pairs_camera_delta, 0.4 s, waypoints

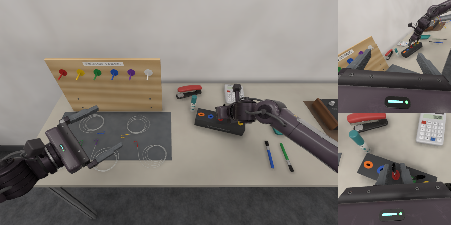R 235 -5 796, -9 -1 100, 99 -11 9, 26. L -169 41 477, 73 -45 51, 59 79 -15, 110. Camera 676, 0 -67 -74

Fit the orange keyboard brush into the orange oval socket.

R: position x=+11 y=-32 z=-70 rotation rx=+0.1 ry=+0.0 rz=+0.0 | L: position x=+0 y=+0 z=+0 rotation rx=+0.1 ry=+0.0 rz=+0.0
